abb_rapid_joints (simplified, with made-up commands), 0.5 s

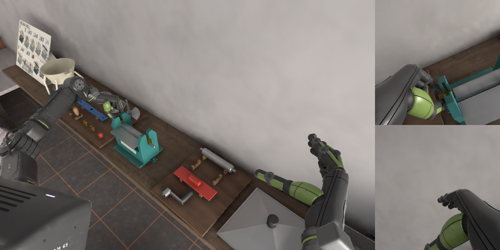R joints 59 45 -4 131 -117 75 -81, 434 -160 487, 38 90 -19, 91 -34 22, 96, tips 15 -12 123, 21 106 124, 4 106 125, -13 107 122, -28 104 102. L joints 43 73 -25 63 93 -73 -11, 487 564 129, -5 -30 -95, -100 -5 7, 1, tips 16 -36 123, 16 -58 125, 7 -45 63, -10 -43 56, -22 -42 51. Torso joints 371. Camera 116 -229 837, 52 51 -68, 68 -73 -3
T_ROB_R: MoveAbsJ [58.8,45.3,-4.0,131.4,-117.1,74.8,-81.2], v10, fine, tool0;
T_ROB_R: g_MoveTo 96.0;
T_ROB_R: Set_thumb [14.9,-12.0,123.1];
T_ROB_R: Set_index [21.1,105.6,124.2];
T_ROB_R: Set_middle [3.9,106.3,125.3];
T_ROB_R: Set_ring [-12.5,106.7,121.6];
T_ROB_R: Set_little [-28.1,104.3,102.2];
T_ROB_L: MoveAbsJ [43.3,72.7,-24.9,63.3,93.1,-72.6,-10.8], v10, fine, tool0;
T_ROB_L: g_MoveTo 0.7;
T_ROB_L: Set_thumb [15.9,-35.7,123.4];
T_ROB_L: Set_index [16.2,-58.1,124.6];
T_ROB_L: Set_middle [6.8,-44.8,63.2];
T_ROB_L: Set_ring [-10.3,-43.0,56.2];
T_ROB_L: Set_little [-21.9,-41.5,51.3];
Set_torso [371.3];

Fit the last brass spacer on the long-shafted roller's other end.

T_ROB_L: MoveAbsJ [42.8,72.7,-24.8,63.3,93.3,-72.3,-10.9], v10, fine, tool0;
T_ROB_L: g_MoveTo 0.0;
T_ROB_L: Set_thumb [17.0,-44.0,120.8];
T_ROB_L: Set_index [17.8,-47.6,120.8];
T_ROB_L: Set_middle [6.8,-44.8,63.1];
T_ROB_L: Set_ring [-10.6,-42.6,55.7];
T_ROB_L: Set_little [-21.2,-40.7,52.0];
